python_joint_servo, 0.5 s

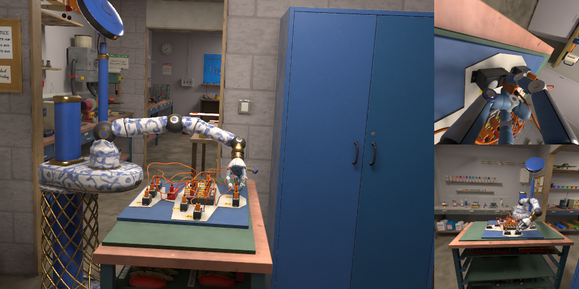R joints -30 76 -36 40 -12 69 108, 729 37 77, 23 -68 -69, 2 -71 70, 21, tips 0 28 102, 13 0 146, -14 5 148. Torso joints 573. Base. Camera 1273 -1705 555, -34 93 -15, 93 35 4
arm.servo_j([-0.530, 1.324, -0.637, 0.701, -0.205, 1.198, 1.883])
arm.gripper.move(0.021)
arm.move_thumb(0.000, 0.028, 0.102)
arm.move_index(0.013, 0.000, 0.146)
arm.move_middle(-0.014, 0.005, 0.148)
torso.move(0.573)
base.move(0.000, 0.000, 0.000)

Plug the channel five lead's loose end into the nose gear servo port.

arm.servo_j([-0.530, 1.323, -0.636, 0.700, -0.205, 1.198, 1.882])
arm.gripper.move(0.031)
arm.move_thumb(0.000, 0.028, 0.100)
arm.move_index(0.018, 0.004, 0.145)
arm.move_middle(-0.022, 0.009, 0.147)
